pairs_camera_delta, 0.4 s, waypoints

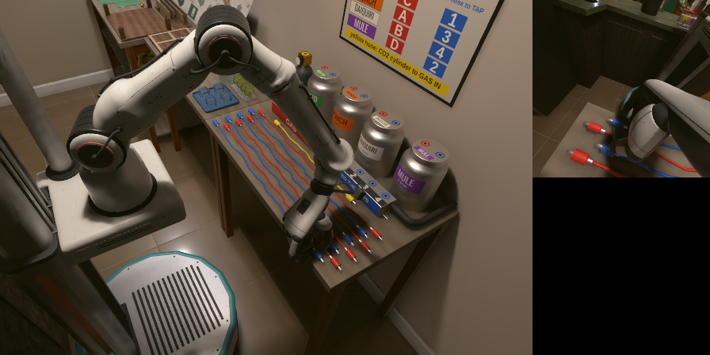R 139 221 988, 27 80 53, -86 45 -25, 13, tips 24 42 155, 24 91 157, 9 62 105, -14 57 94, -30 55 85. Base. Camera 866, 2 -69 -72

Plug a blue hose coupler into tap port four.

position x=-8 y=-1 z=-7 rotation rx=-4.7 ry=-4.3 rz=+6.5 grip=-1 thumb thumb_x=+0 thumb_y=+0 thumb_z=+0 index index_x=+0 index_y=+0 index_z=-1 middle middle_x=+0 middle_y=+0 middle_z=+0 ring ring_x=+0 ring_y=+0 ring_z=-1 little little_x=+1 little_y=+0 little_z=+0
